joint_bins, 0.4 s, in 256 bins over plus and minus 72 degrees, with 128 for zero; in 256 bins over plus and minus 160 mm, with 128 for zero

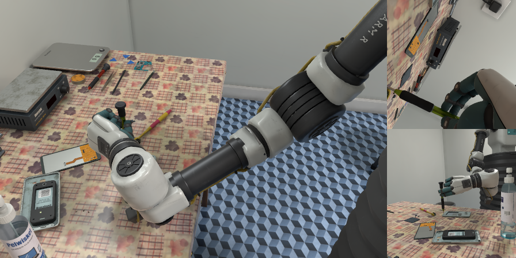R joints 7 20 64 -59 -87 26, 307 -572 120, -71 -67 -22, 69 -73 1, 4, tips 14 37 124, 24 56 125, 6 57 125, -10 37 58, -21 40 53. Torso joints 401. Camera 508 -36 577, -45 -62 -65, -82 58 1

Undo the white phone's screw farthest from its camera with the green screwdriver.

78 149 165 121 179 143 0 128 128 128 128 128 128 128 128 128 128 128 128 128 128 128 128
